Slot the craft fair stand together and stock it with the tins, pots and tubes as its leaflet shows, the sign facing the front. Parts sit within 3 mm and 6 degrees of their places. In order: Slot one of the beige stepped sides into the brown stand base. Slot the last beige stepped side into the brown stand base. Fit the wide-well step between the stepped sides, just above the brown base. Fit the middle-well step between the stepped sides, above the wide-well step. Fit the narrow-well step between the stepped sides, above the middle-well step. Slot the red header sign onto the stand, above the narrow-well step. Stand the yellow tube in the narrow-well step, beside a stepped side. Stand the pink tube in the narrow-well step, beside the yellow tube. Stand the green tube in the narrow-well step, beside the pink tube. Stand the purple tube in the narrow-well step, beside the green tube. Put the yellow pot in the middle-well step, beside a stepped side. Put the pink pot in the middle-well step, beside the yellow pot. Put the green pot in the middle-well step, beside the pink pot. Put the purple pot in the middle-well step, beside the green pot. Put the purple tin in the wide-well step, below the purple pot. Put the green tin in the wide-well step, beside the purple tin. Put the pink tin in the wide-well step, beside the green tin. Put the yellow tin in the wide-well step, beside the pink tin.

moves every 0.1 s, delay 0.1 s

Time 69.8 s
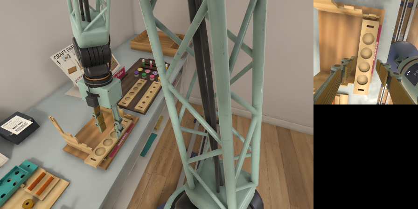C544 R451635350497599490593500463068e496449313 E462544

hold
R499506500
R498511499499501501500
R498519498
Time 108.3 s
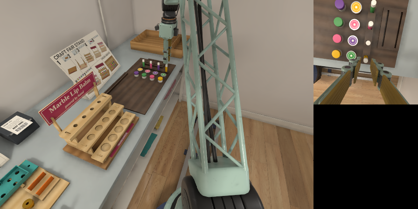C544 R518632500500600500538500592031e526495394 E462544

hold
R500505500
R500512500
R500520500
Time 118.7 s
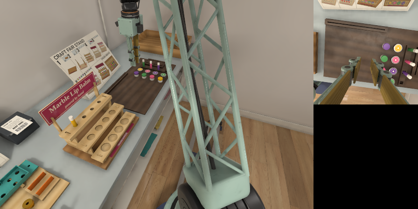C544 R469615465499600498538502592032e503475368 E462544

R523513551
R523514551
R523515552
R523517551
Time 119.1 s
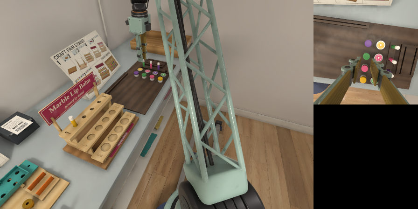C544 R478620486500600498538502592032e506488383 E462544

R522518548
R520521544
R515520534
R509517521
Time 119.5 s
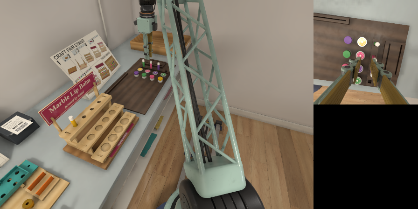C544 R487627506500600498538502592032e510503398 E462544

R504511510
hold
hold
hold
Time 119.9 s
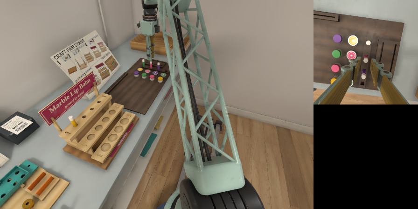C544 R490632511500600499538501592032e511509402 E462544

hold
R499506500
R499512500
R499520500
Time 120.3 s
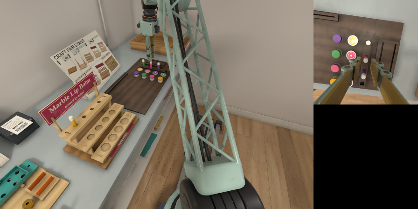C544 R490632511500600500538500592032e510508402 E462544

R500523500
R500521500
R500514500
R500505500
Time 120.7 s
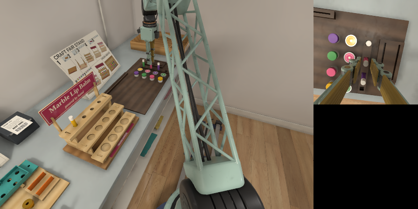C544 R490641511500600500538500592032e510511404 E462544

hold
hold
R500500500500500500468
hold
hold
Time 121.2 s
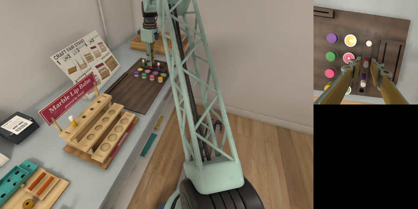C544 R490642511500600500538500592032e510512404 E462544

hold
hold
hold
hold
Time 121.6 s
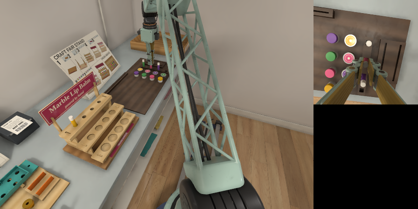C544 R490642511500600500538500592014e510512405 E462544

hold
R500494500
R500487499
R497479494
R494476487
R487475473
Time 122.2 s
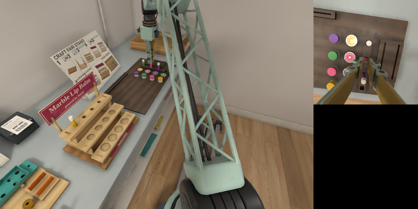C544 R489638511500600500538500592014e510509403 E462544

R482477460
R478479452
R478480450
R477482450
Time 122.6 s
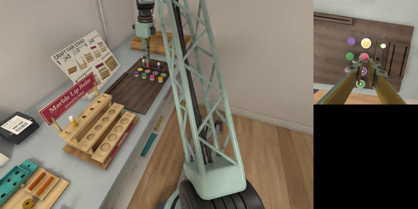C544 R483628496500600502538498592014e507494390 E462544

R478484450
R477486450
R477486449
R477487450
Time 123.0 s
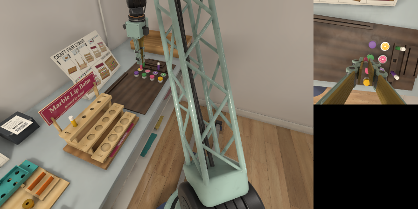C544 R473622475500600502538498592014e503480375 E462544

R477487449
R477488449
R476488449
R476489450
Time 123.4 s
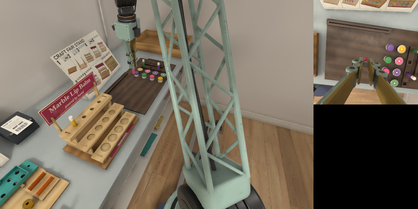C544 R464616454500600502538498592014e500469359 E462544

R477490450
R477490449
R476490449
R476490449
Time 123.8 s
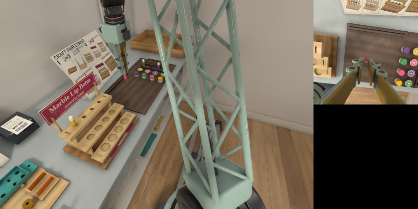C544 R454612433500600502538498592014e498461344 E462544

R477491449
R477492449
R476492449
R475493449
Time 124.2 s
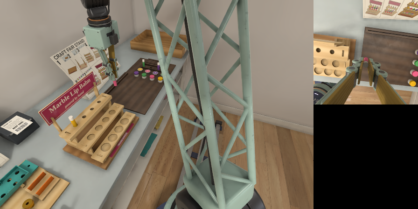C544 R445608412501600502538498592014e497455330 E462544

R475494448
R476495448
R476495448
R475496449
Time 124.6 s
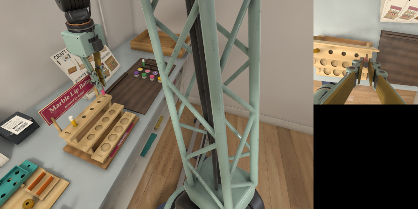C544 R435606391501600502538498592014e496451317 E462544

R475498449
R477502452
R481505458
R486509471
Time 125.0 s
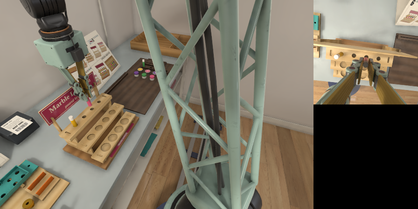C544 R426605370501600502538497592014e495448307 E462544

R492510484
R496507495
hold
R500500501
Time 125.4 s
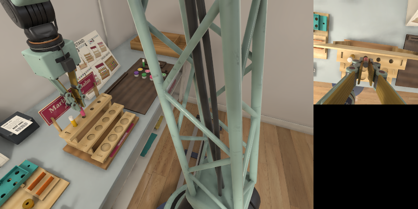C544 R422608361500600501538499592014e493448305 E462544

R500500500
R500501500
R500503500
R500506500
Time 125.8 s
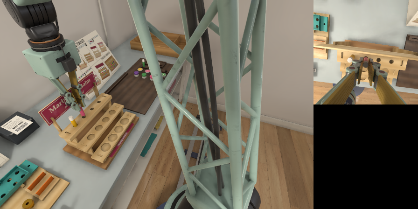C544 R422608361500600500538500592014e493448305 E462544

R499507500
R499507500
R500507500
R500508500
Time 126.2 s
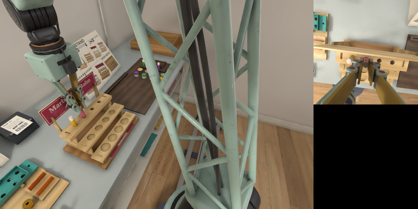C544 R422611361500600500538500592014e491449306 E462544

R500508500
R500508500
R500505500
hold
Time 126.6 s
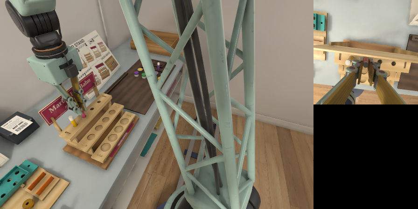C544 R421614361500600500538500592014e489450308 E462544

hold
R500501500500500500511
hold
hold
hold
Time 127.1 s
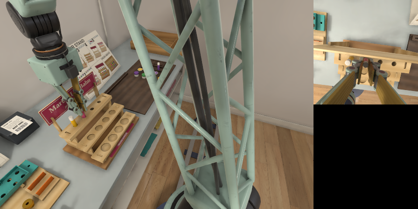C544 R421615361500600500538500592020e489450308 E462544

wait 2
R500499500
R500494500
R501487502
R505479508
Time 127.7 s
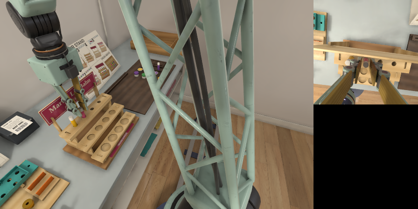C544 R422614361500600500538500592026e490450307 E462544

R511475517
R518480531
R524490543
R527499550
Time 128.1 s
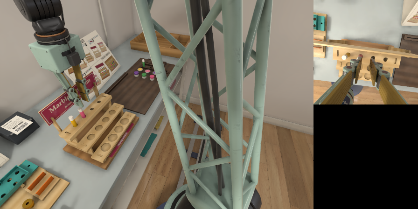C544 R426605368499600500538500592026e495448307 E462544

R528501550
R527502551
R526503551
R525505552
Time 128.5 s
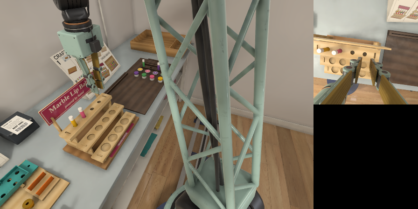C544 R437604389499600498538502592026e498450317 E462544

R524506552502500499503
R523506553
R522506553
R521507552
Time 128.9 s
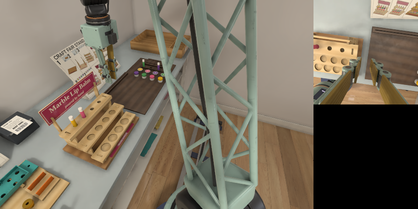C544 R447606410499600498538503592029e499454330 E462544

R521508553
R520509553
R519509554
R518509554503500499503
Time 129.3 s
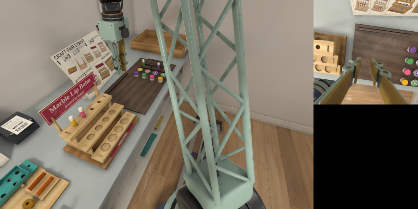C544 R455609432499600498538503592029e500461344 E462544

R517510554
R517511555
R516511555
R515511554
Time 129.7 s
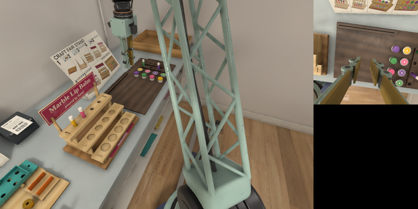C544 R462612454499600498538502592032e500470360 E462544

R514511555
R513513555
R513514556
R511515555
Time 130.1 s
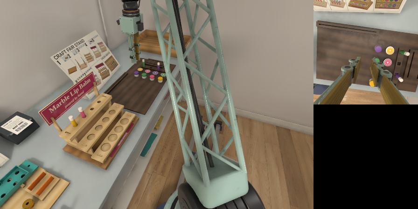C544 R468616476500600498538502592032e501482376 E462544

R510515555
R509516555
R509518554
R508521550
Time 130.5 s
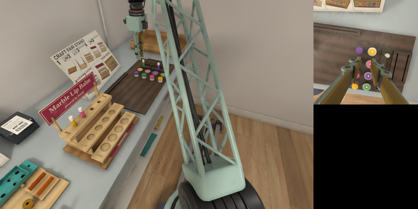C544 R473622498500600498538502593032e502498393 E462544

R506521543
R503519529
R501515517
R500508507
